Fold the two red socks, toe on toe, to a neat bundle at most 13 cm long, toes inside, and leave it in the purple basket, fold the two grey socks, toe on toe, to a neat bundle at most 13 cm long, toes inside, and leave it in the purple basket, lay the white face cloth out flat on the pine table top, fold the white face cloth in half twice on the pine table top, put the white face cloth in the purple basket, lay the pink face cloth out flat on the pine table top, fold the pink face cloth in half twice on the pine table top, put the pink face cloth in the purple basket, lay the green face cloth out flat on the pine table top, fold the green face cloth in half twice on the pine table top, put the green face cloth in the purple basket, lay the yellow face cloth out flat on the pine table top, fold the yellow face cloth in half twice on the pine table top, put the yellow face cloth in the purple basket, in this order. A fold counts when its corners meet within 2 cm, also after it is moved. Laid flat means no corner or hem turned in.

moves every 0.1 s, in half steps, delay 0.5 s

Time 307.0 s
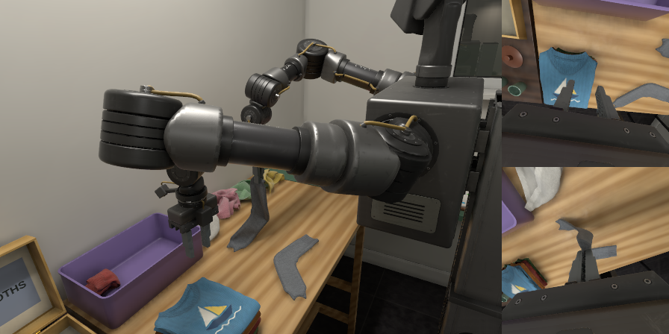C522 R500609487500600500571500570004e547521523 L463619409500600500563500578040e461529352

R492474496500518500500e505476480
hold
R500500500
R500500502
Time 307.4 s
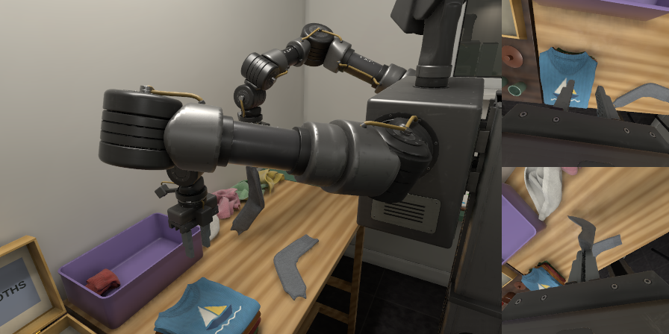C522 R496595484500600500584500554004e548510516 L463619409500600500563500578040e461529352

hold
hold
hold
hold
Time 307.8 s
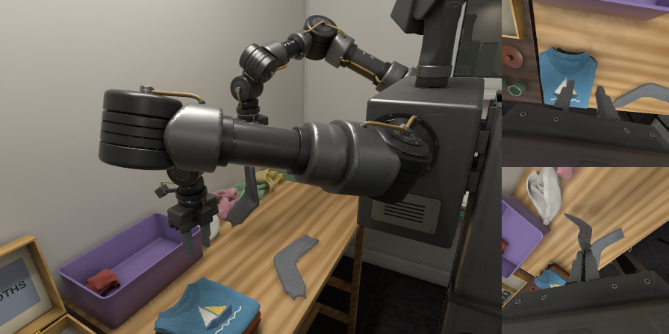C522 R495590483500600500590500544004e549505512 L463619409500600500563500578040e461529352

hold
hold
hold
hold
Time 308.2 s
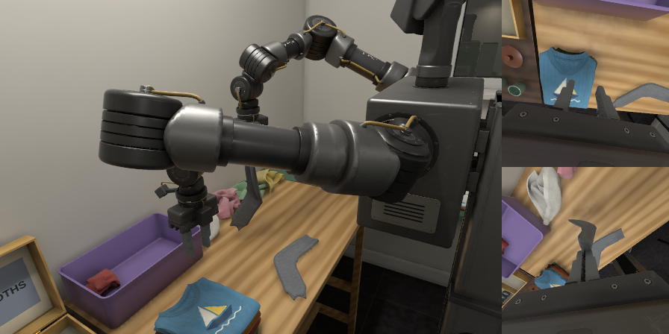C522 R495590484500600500589500545004e549505512 L463619409500600500563500578040e461529352

hold
hold
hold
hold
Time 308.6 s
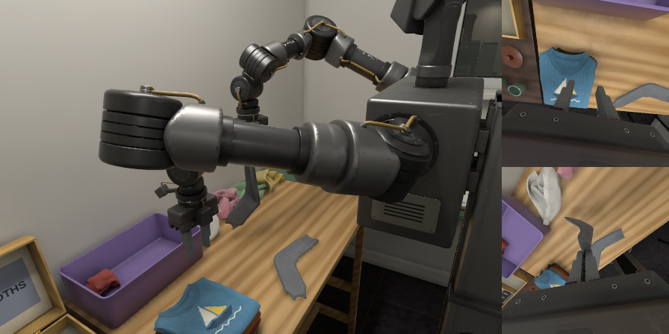C522 R495590484500600500589500545004e549505512 L463619409500600500563500578040e461529352

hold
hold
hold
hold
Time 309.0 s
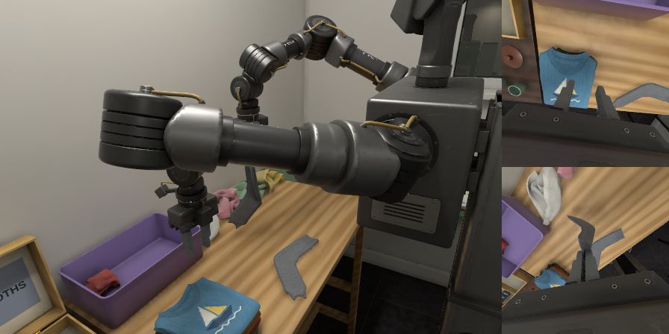C522 R495590484500600500589500545004e549505512 L463619409500600500563500578040e461529352

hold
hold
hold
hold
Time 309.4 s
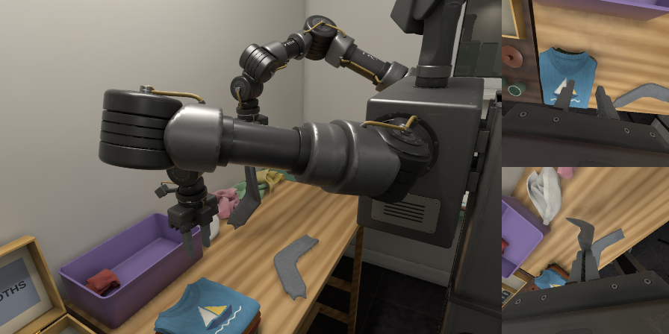C522 R495590484500600500589500545004e549505512 L463619409500600500563500578040e461529352

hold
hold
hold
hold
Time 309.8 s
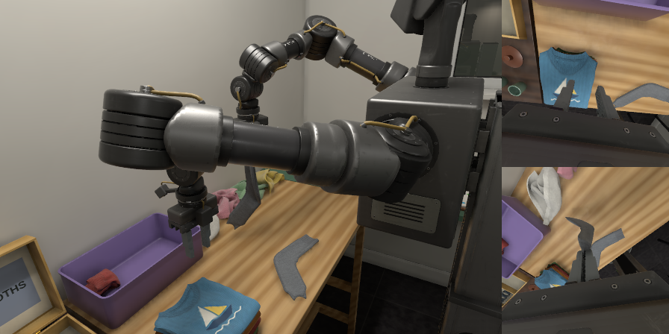C522 R495590484500600500589500545004e549505512 L463619409500600500563500578040e461529352

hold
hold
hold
R498500500500486502500
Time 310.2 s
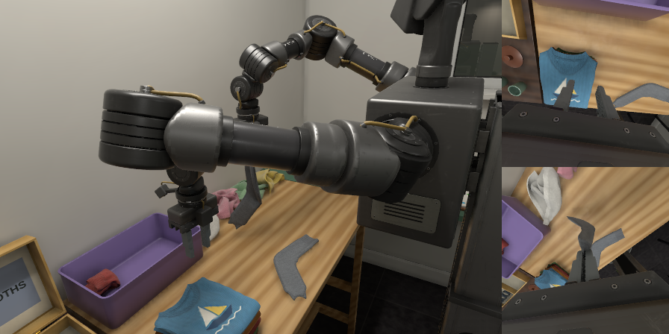C522 R495590484500600500589500545004e549505512 L463619409500600500563500578040e461529352

R498500498498472504500
R496500498498462504500
R496502498498460506500
R496502498500460506500
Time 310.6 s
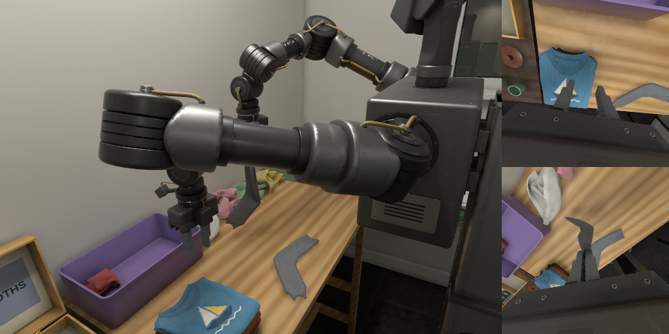C522 R495590484500600500589500545004e549505512 L463619409500600500563500578040e461529352

R496500498500462506500
R496500496498462506500
R494502496498460506500
R494502496498460504500
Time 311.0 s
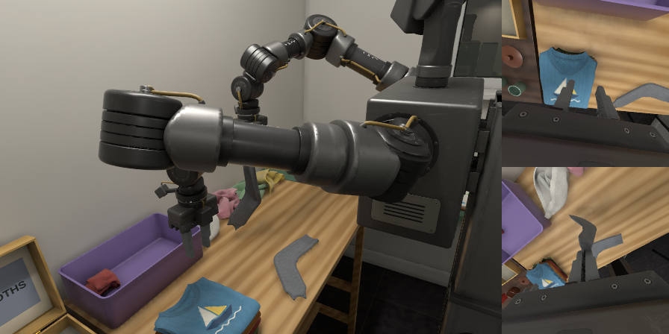C522 R494591483498600499579502561004e550505513 L463619409500600500563500578040e461529352

R494502496500460504500
R494502496500460506500
R494502494498462506500
R494502496498462506500e504492498
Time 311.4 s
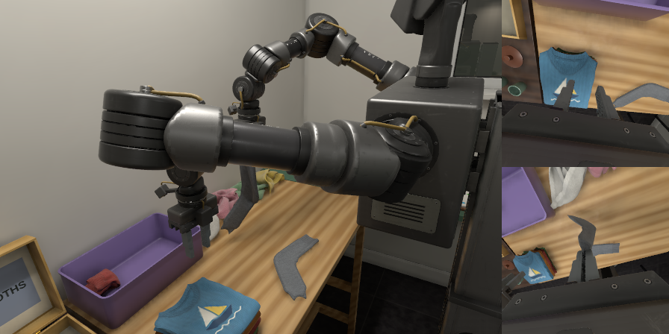C522 R493591483494600497560506579004e551504514 L463619409500600500563500578040e461529352

R494502496498460504500
R494502496500460506500
R494502494498460506500
R494502494498462506500
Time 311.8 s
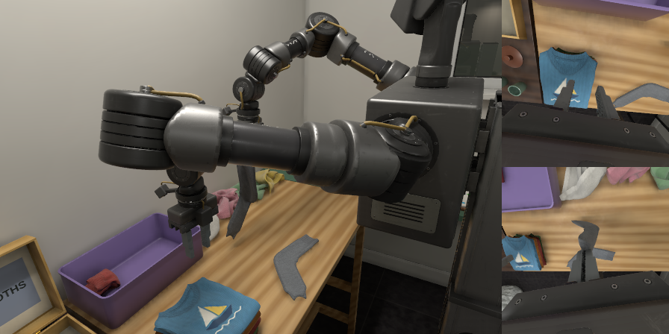C522 R492591482492600495536508593004e551503514 L463619409500600500563500578040e461529352

R494502494498462504500
R494502496500462504500
R494504494500460506500
R494504494498460506500
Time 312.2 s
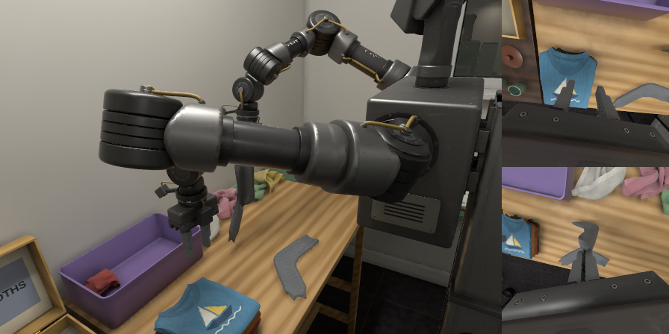C522 R491592481491599492510509599004e552502514 L463619409500600500563500578040e461529352

R494502494498460506500
R494502496500462506500
R492502496502464508500
R492504494502466510500
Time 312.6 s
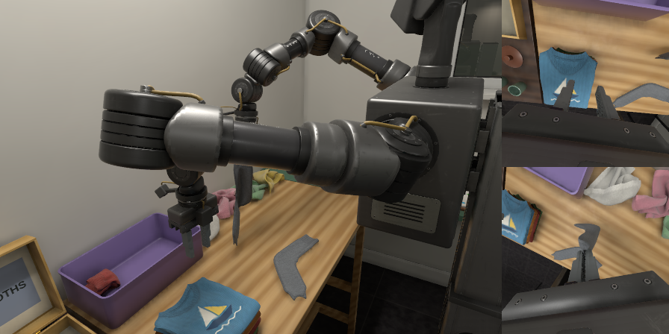C522 R490592480490599488484510598004e552502514 L463619409500600500563500578040e461529352

R492504494504466510500
R492504494504464510500
R490504494502464510500
R490504492502464510500
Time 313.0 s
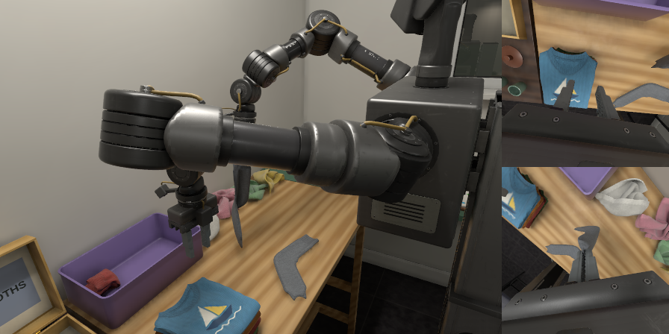C522 R488593479490598485458509590004e552502514 L463619409500600500563500578040e461529352

R490506492502464510500
R490504492502464510500
R490504492502466510500
R490504492504466510500
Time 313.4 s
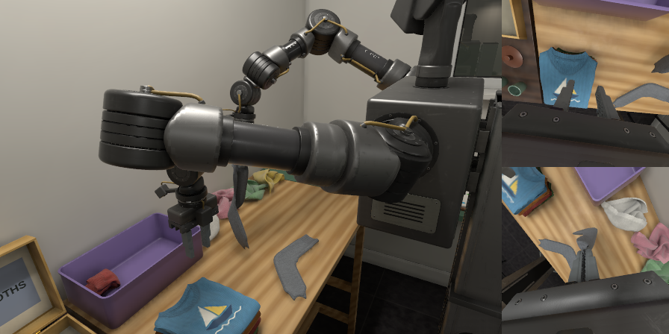C522 R487594477487598485437504577004e552501512 L463619409500600500563500578040e461529352

R490506492504464510500e496496488
R490504492502464510500
R490504492502464510500
R490504494502464510500
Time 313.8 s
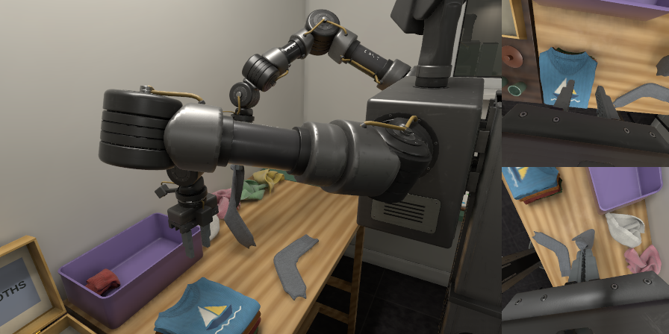C522 R485595476484597482420498560004e551502512 L463619409500600500563500578040e461529352

R490506494502464510500e496514508
R492504494502464510500e496514510
R492504492502464510500
R492502492504464510500
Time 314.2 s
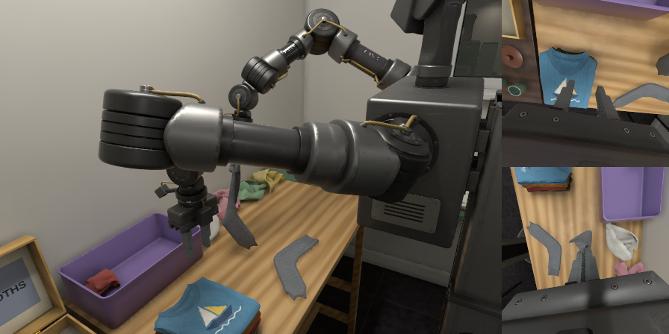C522 R483596474482596480408491539004e550501510 L463619409500600500563500578040e461529352

R494504492504466510500e496508502
R494502494502466510500e496512510
R496502496502464510500
R496502498502464510500
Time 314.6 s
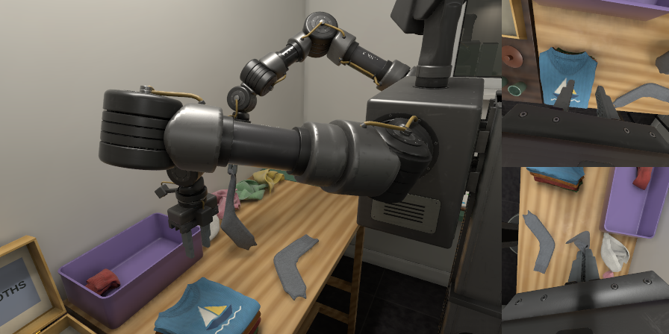C522 R481597473481595477402484515004e550503511 L463619409500600500563500578040e461529352

R496502496502466510500
R498502496502478506500
hold
hold
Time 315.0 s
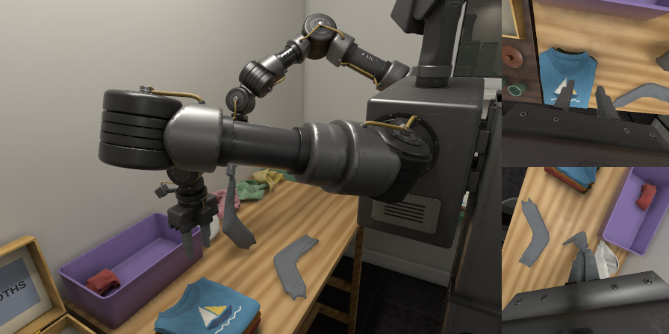C522 R479597471481595474403478491004e549505511 L463619409500600500563500578040e461529352

hold
hold
hold
hold
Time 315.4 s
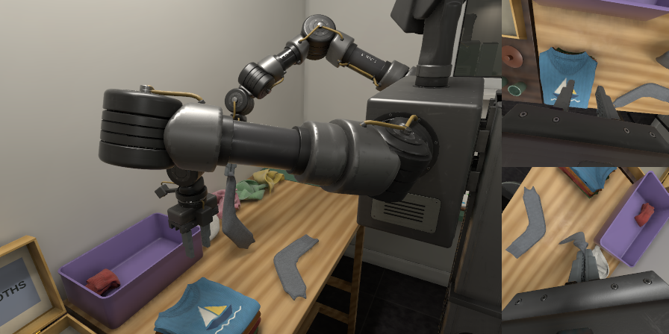C522 R479598471481594472408473473004e549505511 L463619409500600500563500578040e461529352

hold
hold
hold
hold
hold
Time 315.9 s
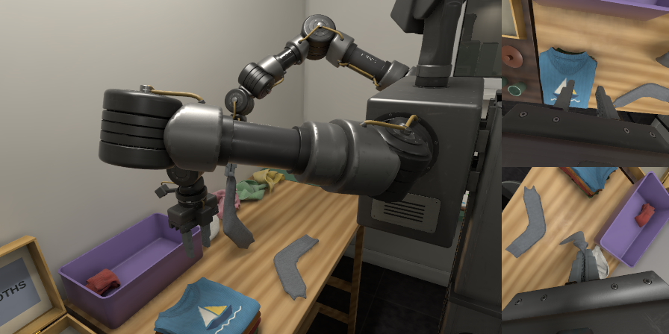C522 R479598471481594472408473473004e548505511 L463619409500600500563500578040e461529352

R509502480498498502500
R515504461498496504500
R520508449498494504500
R518510453498494504500
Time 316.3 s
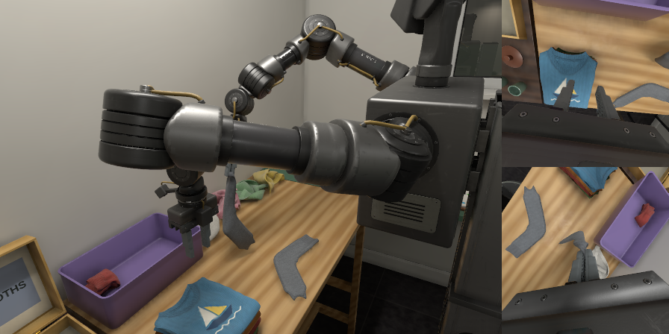C522 R479598471481594472408473473004e548505511 L463619409500600500563500578040e461529352

R509514474
R498518502498496502500
R487524524
R483526531500498502500e491532520
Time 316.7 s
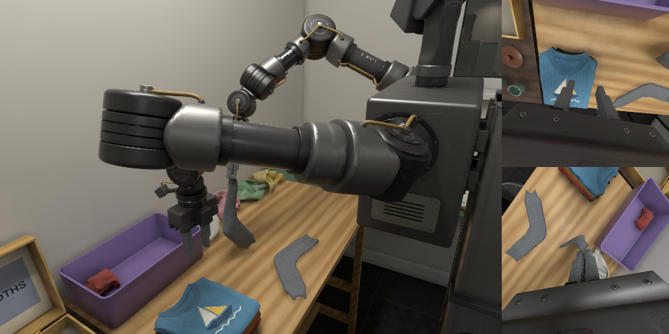C522 R481599466480593470409471471004e548505511 L463619409500600500563500578040e461529352

R483526531502496502500e491536522
R485526531e493534522
R489526530
R493528532502498500500
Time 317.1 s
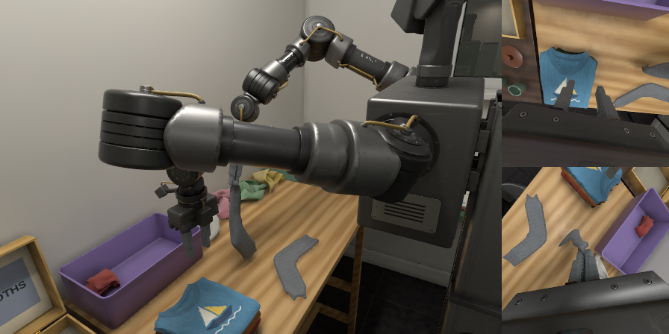C522 R482602462479593469410469469004e547506510 L463619409500600500563500578040e461529352

R495530532
R495528534504498500500
R495528532504498500500
R497526528504496500500
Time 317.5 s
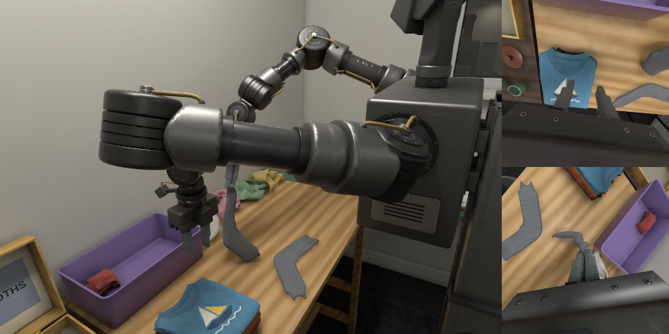C522 R478607468479593469411469467004e546512514 L463619409500600500563500578040e461529352

R499522524e497522514
R499516520502498498500e497524514
R500510512
R500504506
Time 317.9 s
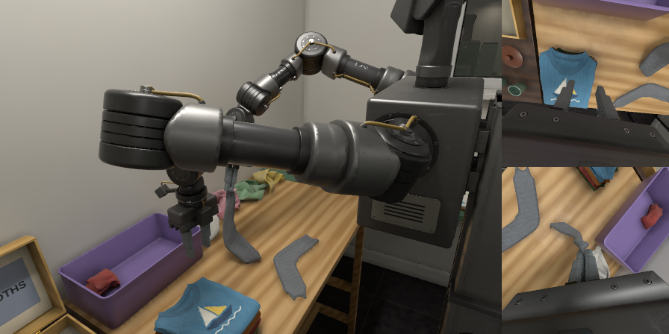C522 R477613475480593470411470465004e545516516 L463619409500600500563500578040e461529352

hold
hold
hold
hold
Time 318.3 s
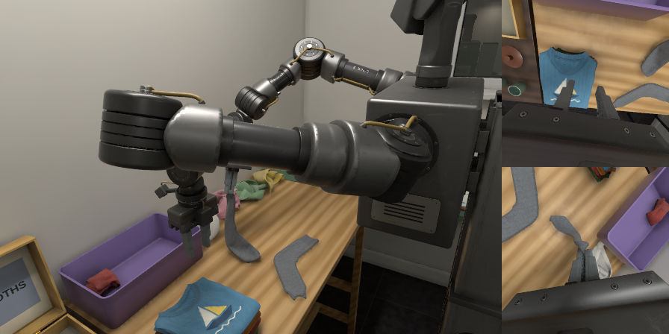C522 R477617479481594471412471463004e544521518 L463619409500600500563500578040e461529352

hold
R502500506
R503498514
R505496522502500500500
R505496526
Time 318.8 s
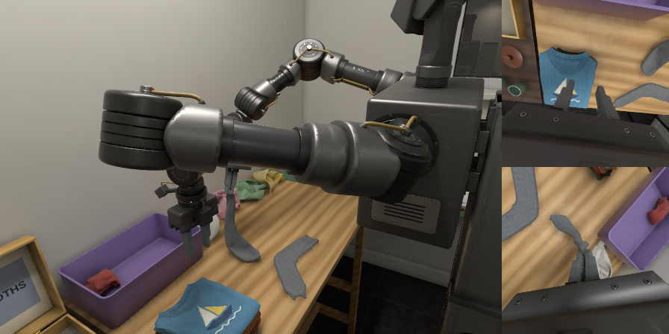C522 R477617480481594472412471463004e544521519 L463619409500600500563500578040e461529352

R507498530
R507498532
R507496532
R507496528502500498500
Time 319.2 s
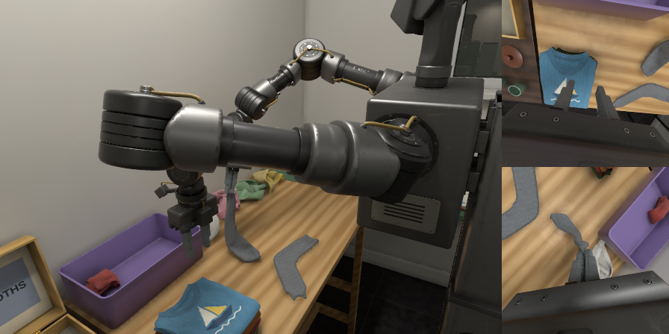C522 R477617481481594472412471463004e545521519 L463619409500600500563500578040e461529352

R509502526
R511506526
R511510528
R513512528
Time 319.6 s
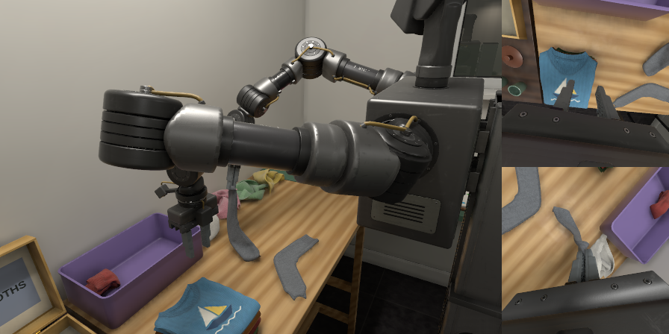C522 R478616487481594472412471463004e546520522 L463619409500600500563500578040e461529352

R513512526502498498500
R511512524
R509510520
R507510516
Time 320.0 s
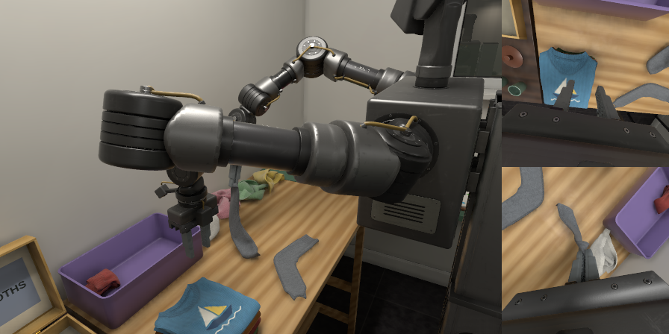C522 R480617492482595473411472463004e548520525 L463619409500600500563500578040e461529352

R506506510
hold
hold
hold
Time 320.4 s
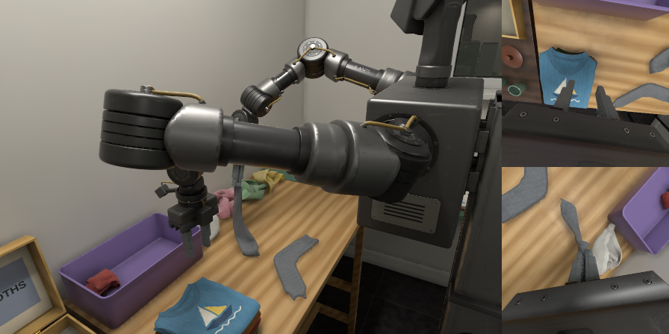C522 R482619498483595474411473462004e550521527 L463619409500600500563500578040e461529352

hold
hold
R506508506500500502500
R511516514498500504500
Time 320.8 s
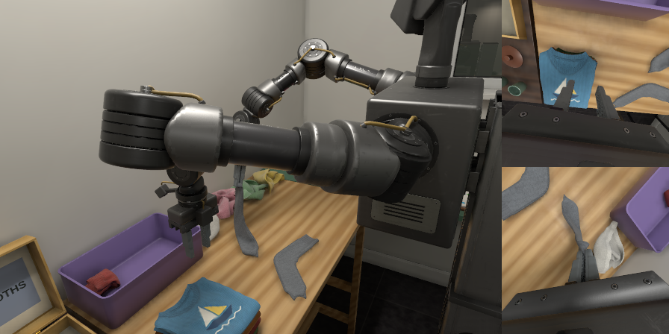C522 R483620500483595474411474462004e550521529 L463619409500600500563500578040e461529352

R519526523498500506500
R523530527498500506500
R525534531498500506500e524532545
R525536531498498504500e526536547
R525536533498498504500e525532541
